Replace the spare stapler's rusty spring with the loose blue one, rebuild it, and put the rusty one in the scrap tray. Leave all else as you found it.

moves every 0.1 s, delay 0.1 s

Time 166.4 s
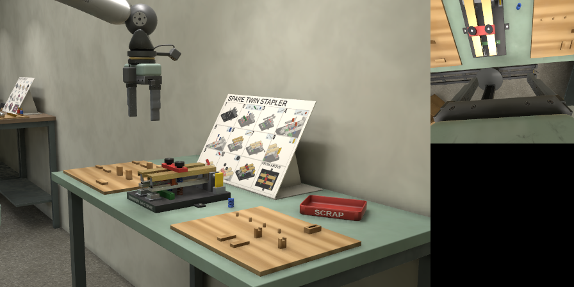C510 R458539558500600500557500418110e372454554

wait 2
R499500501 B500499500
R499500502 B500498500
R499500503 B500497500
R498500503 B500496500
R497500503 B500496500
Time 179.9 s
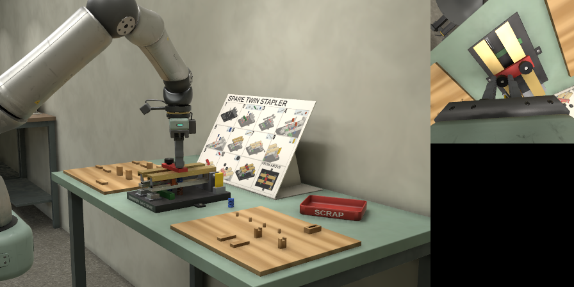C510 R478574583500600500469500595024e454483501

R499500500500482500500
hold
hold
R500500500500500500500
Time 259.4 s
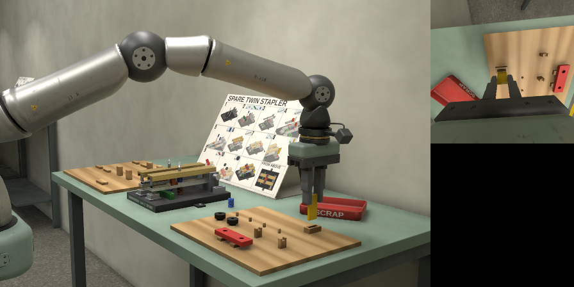C510 R555580514500600500418500443023e468502499

hold
R500500500
hold
hold
hold
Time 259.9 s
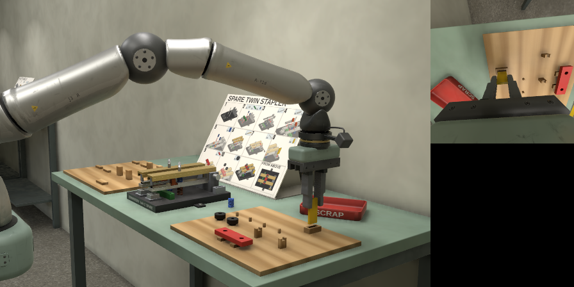C510 R555582514500600500418500443023e468503500

R500502500
R501505500
R501506500
R500505500
R500504500
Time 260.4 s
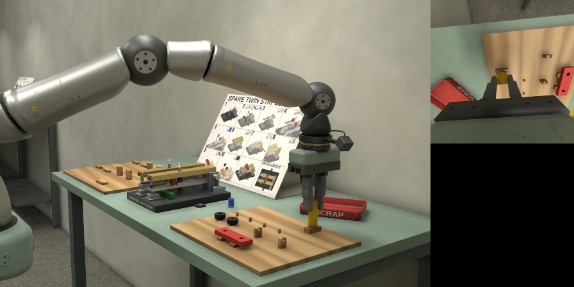C510 R555584514500600500418500443023e468504500

R500505500
R500506500
R500505500
R500503500
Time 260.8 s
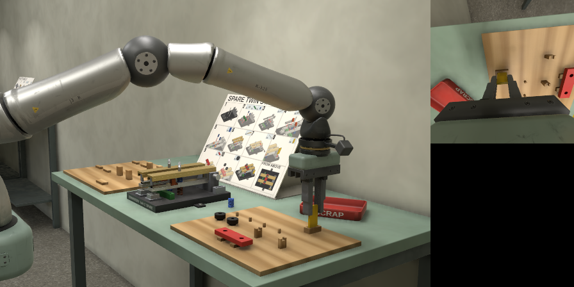C510 R555586514500600500418500443023e469505500

hold
hold
R500501500500500500514
hold
hold
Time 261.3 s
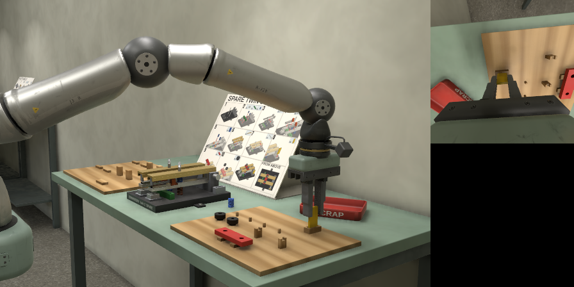C510 R555586514500600500418500443025e469505500

hold
R500496500
R500489500
R499481502
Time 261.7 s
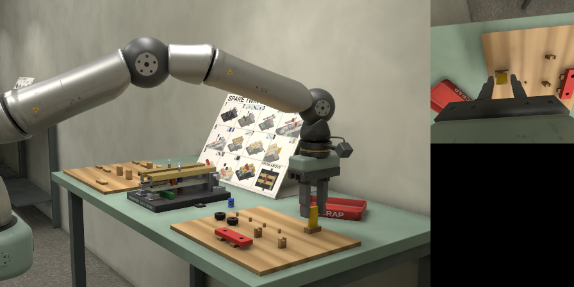C510 R555586514500600500418500443037e469505500

R497475505
R492476512500500500493
R484482523
R477490533
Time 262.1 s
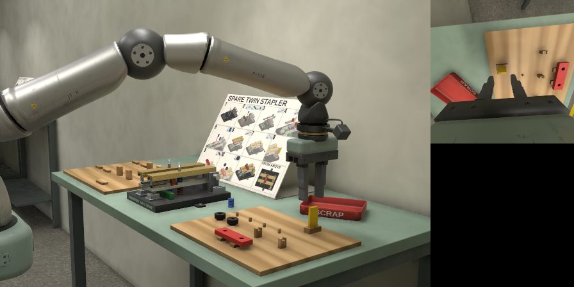C510 R552576518500600500418500443037e465497502

R473496540
R471499544
R470499545
R469499544
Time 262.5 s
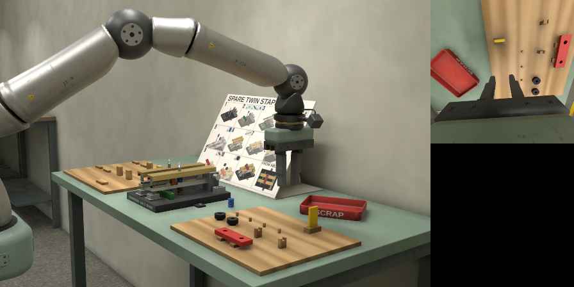C510 R540574536500600500418500443030e457488511

R470499544
R470500545
R470500545e486492516
R469500545
